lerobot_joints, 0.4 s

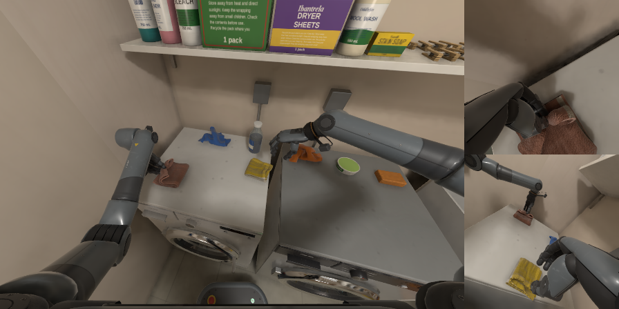R joints 50 77 -52 109 107 -48 -30, 570 -197 1025, 2 11 -99, 45 89 11, 31, tips 17 23 124, 26 71 125, 6 71 124, -15 71 121. L joints 27 21 3 78 22 -100 84, 611 339 894, 1 -62 -78, -17 -77 61, 0, tips 16 -40 123, 24 -57 124, 6 -57 124, -13 -51 121. Torso joints 721. Base. Head 0 46. Camera 131 0 1477, 70 0 -72, 0 -100 0
{"right_j1.pos": 49.7, "right_j2.pos": 77.3, "right_j3.pos": -51.9, "right_j4.pos": 108.8, "right_j5.pos": 107.4, "right_j6.pos": -47.8, "right_j7.pos": -30.3, "right_grip.pos": 33, "right_thumb_x.pos": 17.0, "right_thumb_y.pos": 22.9, "right_thumb_z.pos": 123.8, "right_index_x.pos": 25.7, "right_index_y.pos": 70.7, "right_index_z.pos": 124.9, "right_middle_x.pos": 5.6, "right_middle_y.pos": 70.9, "right_middle_z.pos": 124.4, "right_ring_x.pos": -14.7, "right_ring_y.pos": 70.5, "right_ring_z.pos": 120.6, "left_j1.pos": 27.4, "left_j2.pos": 21.1, "left_j3.pos": 3.1, "left_j4.pos": 78.2, "left_j5.pos": 21.7, "left_j6.pos": -100.1, "left_j7.pos": 84.2, "left_grip.pos": 0, "left_thumb_x.pos": 16.5, "left_thumb_y.pos": -40.3, "left_thumb_z.pos": 122.5, "left_index_x.pos": 24.4, "left_index_y.pos": -56.6, "left_index_z.pos": 124.4, "left_middle_x.pos": 5.6, "left_middle_y.pos": -57.3, "left_middle_z.pos": 124.4, "left_ring_x.pos": -12.9, "left_ring_y.pos": -50.8, "left_ring_z.pos": 121.0, "t1.pos": 721.4, "forward.pos": 0.0, "left.pos": 0.0, "turn_left.pos": 0.0, "pan.pos": 0.0, "tilt.pos": 45.9}

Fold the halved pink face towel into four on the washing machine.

{"right_j1.pos": 49.7, "right_j2.pos": 77.3, "right_j3.pos": -51.9, "right_j4.pos": 108.8, "right_j5.pos": 107.4, "right_j6.pos": -47.8, "right_j7.pos": -30.3, "right_grip.pos": 33, "right_thumb_x.pos": 17.1, "right_thumb_y.pos": 23.2, "right_thumb_z.pos": 123.6, "right_index_x.pos": 25.4, "right_index_y.pos": 70.2, "right_index_z.pos": 124.9, "right_middle_x.pos": 5.6, "right_middle_y.pos": 70.4, "right_middle_z.pos": 124.4, "right_ring_x.pos": -14.2, "right_ring_y.pos": 69.9, "right_ring_z.pos": 120.5, "left_j1.pos": 28.2, "left_j2.pos": 21.5, "left_j3.pos": 3.6, "left_j4.pos": 79.0, "left_j5.pos": 21.9, "left_j6.pos": -101.8, "left_j7.pos": 84.3, "left_grip.pos": 0, "left_thumb_x.pos": 21.0, "left_thumb_y.pos": -69.1, "left_thumb_z.pos": 108.2, "left_index_x.pos": 22.4, "left_index_y.pos": -38.5, "left_index_z.pos": 116.0, "left_middle_x.pos": 5.6, "left_middle_y.pos": -48.5, "left_middle_z.pos": 120.2, "left_ring_x.pos": -13.0, "left_ring_y.pos": -50.7, "left_ring_z.pos": 121.0, "t1.pos": 721.4, "forward.pos": 0.0, "left.pos": 0.0, "turn_left.pos": 0.0, "pan.pos": 0.0, "tilt.pos": 45.9}
